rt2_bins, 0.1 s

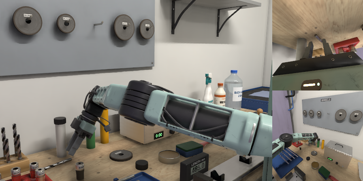R 383 -833 943, 53 -12 -84, 22 98 0, 32. Camera 769 -10 1311, -64 -75 -16, -76 65 0

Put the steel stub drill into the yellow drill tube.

0 129 127 122 128 128 128 181
